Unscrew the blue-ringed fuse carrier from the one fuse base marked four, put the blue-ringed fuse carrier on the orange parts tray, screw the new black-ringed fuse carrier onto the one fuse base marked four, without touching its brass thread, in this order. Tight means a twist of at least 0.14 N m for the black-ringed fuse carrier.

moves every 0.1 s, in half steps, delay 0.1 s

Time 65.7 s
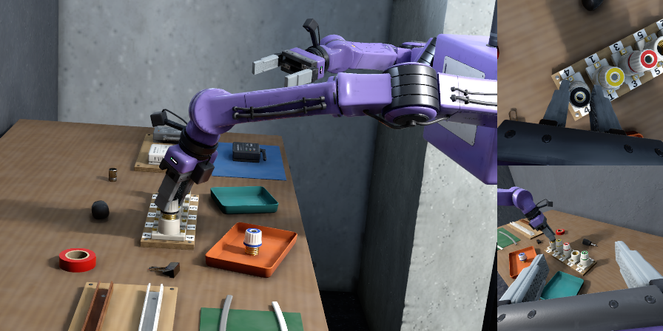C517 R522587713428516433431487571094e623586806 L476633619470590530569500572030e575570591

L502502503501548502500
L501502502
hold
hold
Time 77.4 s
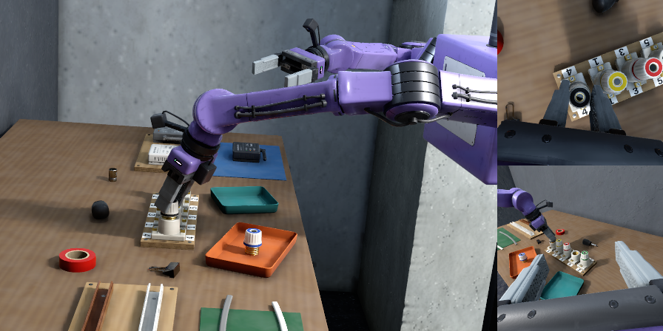C517 R522587713428516433431487571094e623586806 L476634619464590524556500583030e576567589

L503502500501554502500
L502502499501520502510
L499502498501476502508
L499502496501442502500
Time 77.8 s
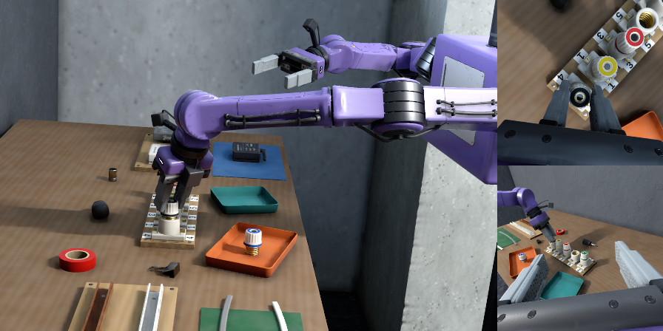C517 R522587713428516433431487571094e623586806 L476634619476590536582500557038e573575597

L498498497501418502500
L498498497500400500500e517432477
L498498497500388500500
L499498496500380500500
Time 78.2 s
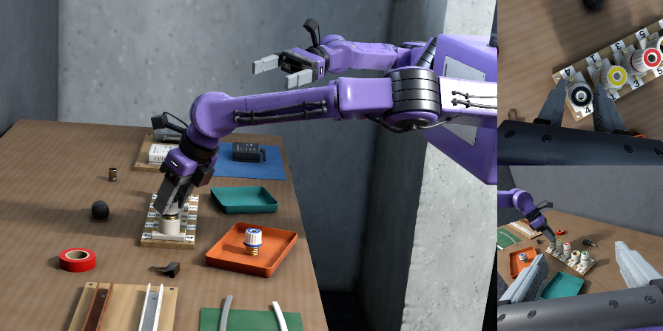C517 R522587712428516433431487571094e623586806 L476634618463590523552500586038e576567588

L501500494498376501500
L500498493498374501500
L501498492498376501500
L501498494498390501500
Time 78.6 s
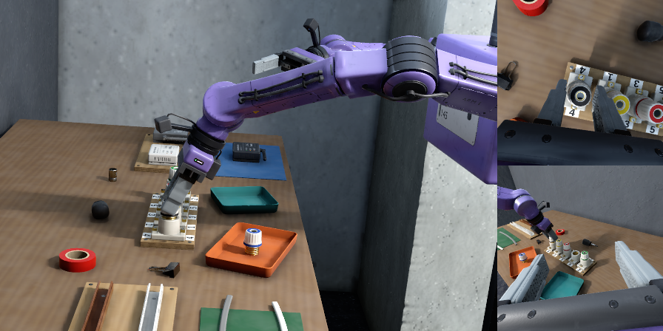C517 R522587713428516433431487571094e623586806 L476635618457590492481500598038e575558599

L503500498500402500500
L503498500500418500500
L504498502500446500500
L502500503500480500462
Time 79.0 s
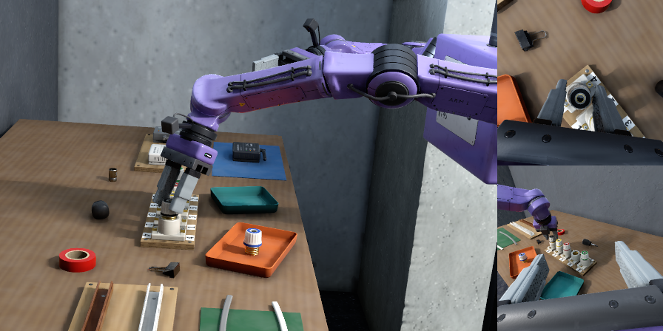C517 R522587713428516433431487571094e623586806 L476634616470590468428500569038e572566615

L500500500500524500500
L498502501500558500500
L498502501500582500500
L498502504499598498500e519440413
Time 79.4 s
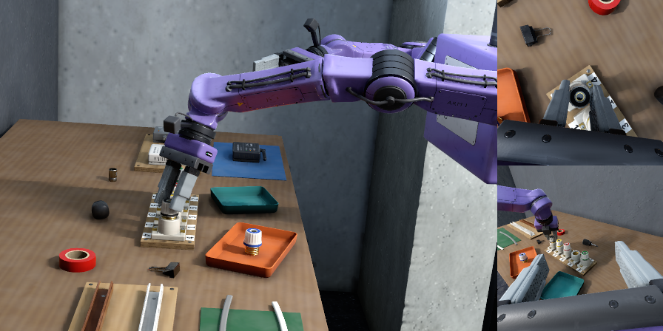C517 R523587713428516433431487571094e623586806 L476634617468590469430500571030e572565614

L499502506500612497500
L499504506500622497500
L502504506500626497500
L502502506499624498500
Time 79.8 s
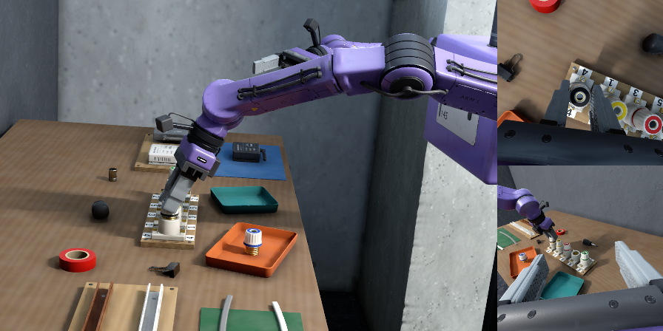C517 R522587713428516433431487571094e623586806 L475634618457590494486500599030e575558598

L504502505500620500500
L504502505500610500500
L502502503501598502500
L504502502501584502500
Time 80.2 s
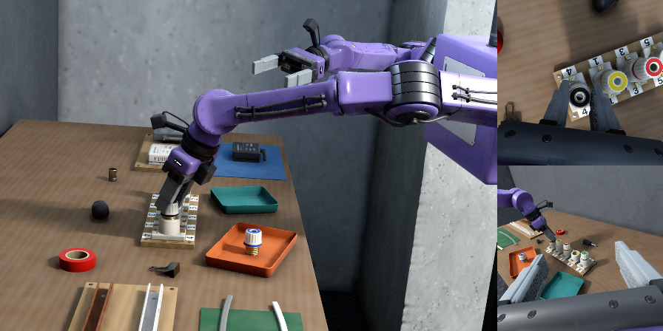C517 R522587713428516433431487571094e623586806 L476634619464590524556500583030e576567589

L503502500501554502500
L502502499501520502510
L499502498498476501508
L498502497498442501500
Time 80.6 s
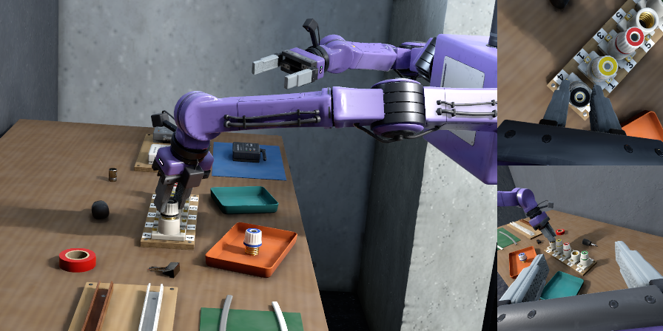C517 R522587713428516433431487571094e623586806 L476634619476590536582500557038e573575597

L498498497498418501500e521436449
L498498497501402502500
L499498496501390502500
L499500496501380502500
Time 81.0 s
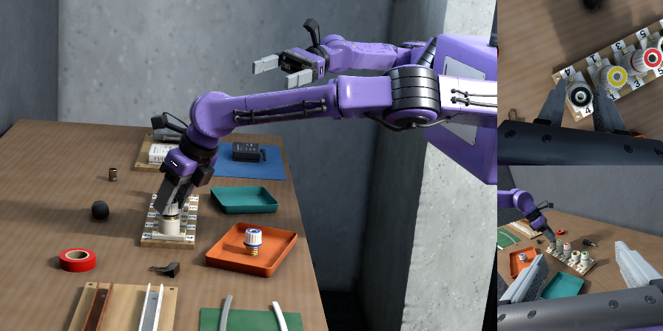C517 R522587712428516433431487571094e623586806 L476635618463590522552501586038e576566589

L501500494500376500500
L500498493500374500500
L500498493500376500500
L501498494498388501500
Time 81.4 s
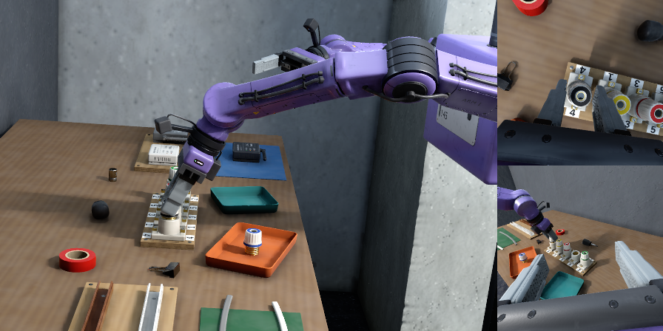C517 R522587713428516433431487571094e623586806 L476635618457590492482500598038e575558598

L503500498498402501500
L504498499498418501500
L504498502500446500500
L502500503500480500462
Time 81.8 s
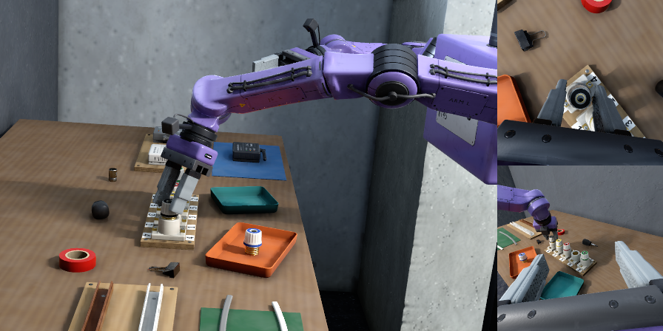C517 R522587713428516433431487571094e623586806 L476635616469590468428500569038e572566614

L500500500499524498500
L498502501499558498500
L498502501502580499500e513424425
L498502504502598499500
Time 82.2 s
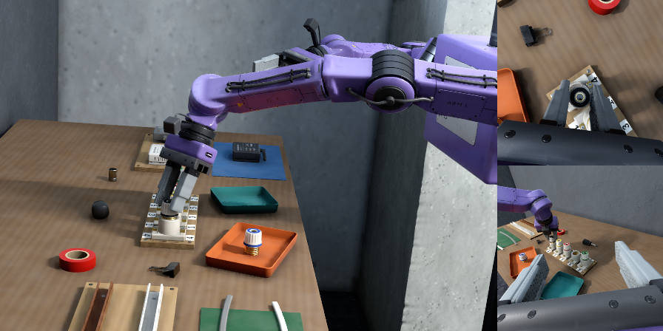C517 R523587713428516433431487571094e623586806 L476635617468590469430500572030e572566614

L499502506500612497500
L500502507499622498500
L502502506499626498500
L502502506499624498500
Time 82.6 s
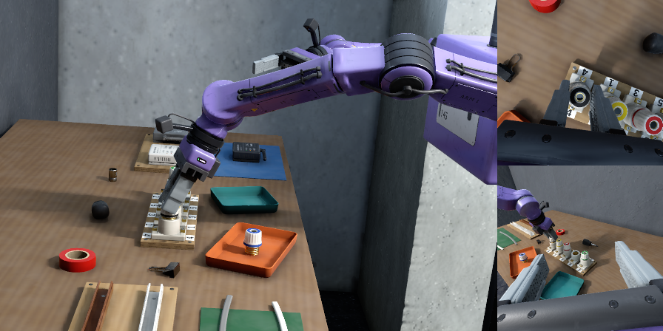C517 R522587713428516433431487571094e623586806 L475635618457590494486500599030e575558598

L504502505499620498500
L505502504500608500500
L504502502501598502500
L504502502501584502500
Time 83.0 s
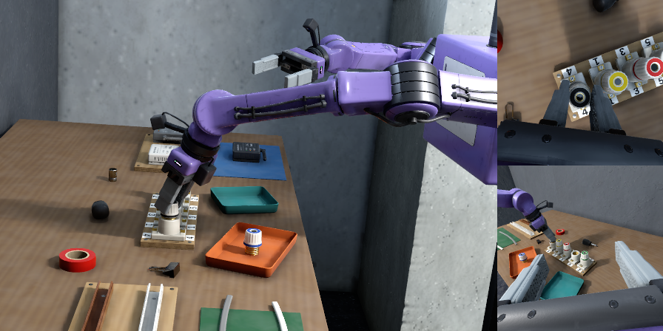C517 R522587713428516433431487571094e623586806 L476635619464590524556500583030e576567589

L503502500501556502500
hold
hold
hold
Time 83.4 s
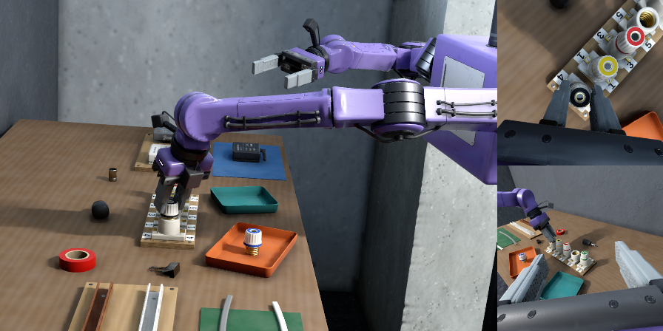C517 R522587713428516433431487571094e623586806 L476635619475590536583500556030e573576597

hold
L499502496499472498510
L499502496499442498508
L498500494500416500500
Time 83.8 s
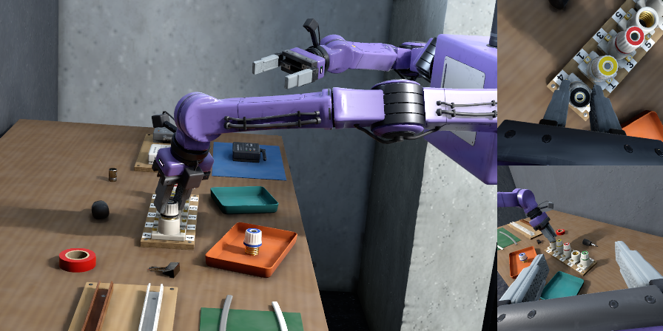C517 R522587713428516433431487571094e623586806 L476635619475590535581500559039e573575596

L499498496500402503500e516432468
L499496496501392502500
L499498498500382500500
L499498496500376500500
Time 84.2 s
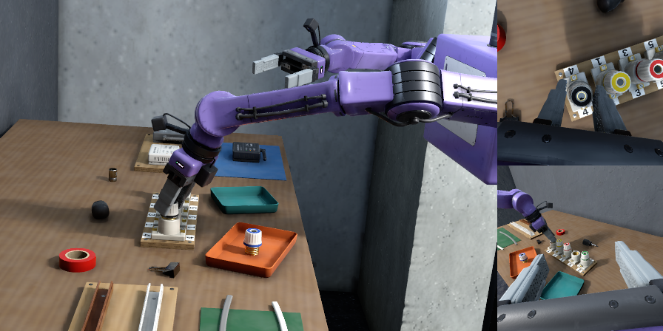C517 R522587712428516433431487571094e623586806 L476635618460590516538500593038e576564589

L500498493498374501500e486470597
L501498492498376501500
L501496494498388501500
L502498496500400500500
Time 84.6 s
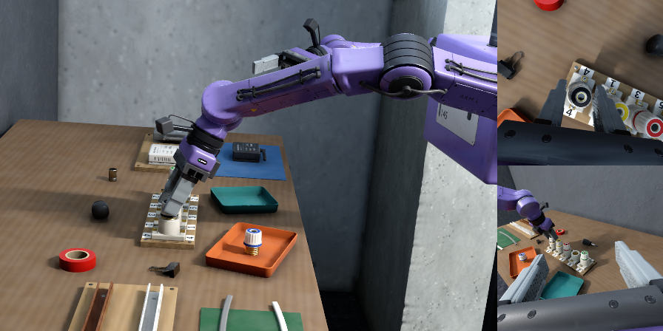C517 R522587713428516433431487571094e623586806 L476635617459590485465500594038e574558603

L502498499500416500500
L504500502500444500500
L504500505500476500462
L501500502499520498500
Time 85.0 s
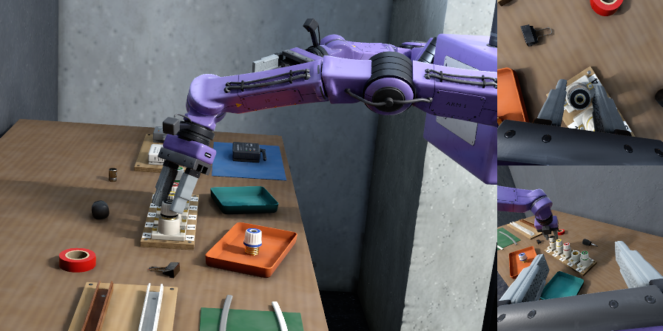C517 R522587713428516433431487571094e623586806 L476635616472590466423500563038e572570618

L498502501500554500500
L500502503500578500500
L500502503500596500500
L499502506500612497500
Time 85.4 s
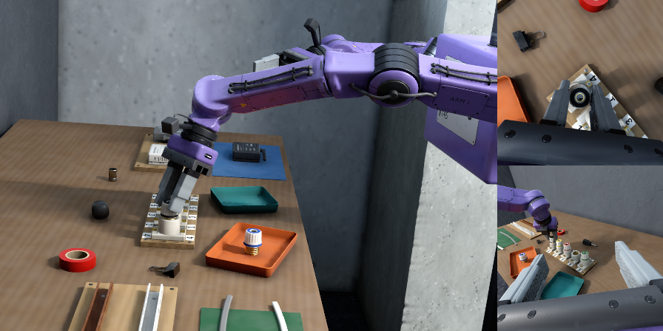C517 R523587713428516433431487571094e623586806 L476635617465590473439500579030e573562611

L500502507500622497500
L502502506500624497500
L504502505499624498500
L504502505499620498500
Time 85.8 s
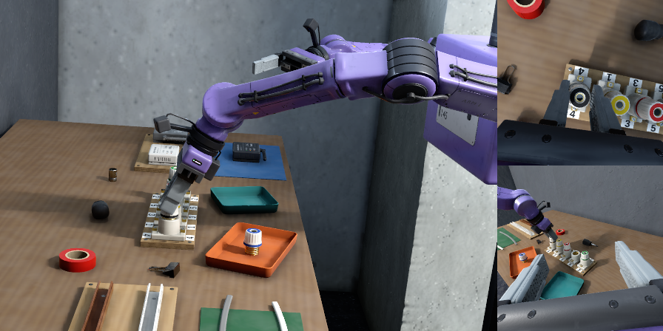C517 R522587712428516433431487571094e623586806 L475635618456590502504500600030e576559594

L505502504500610500500
L504502502500596500500
L504502502501584502500
L504502499501560502500
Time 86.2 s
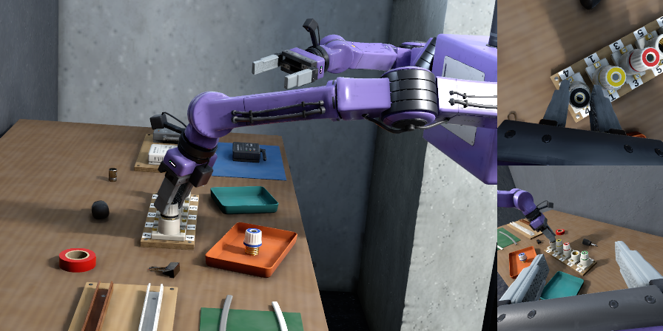C517 R522587713428516433431487571094e623586806 L476635619468590529566500575030e575570590

L502502499501528502510
L500502497498484501508
L498500497500448500500
L498498497500424500500e521436446
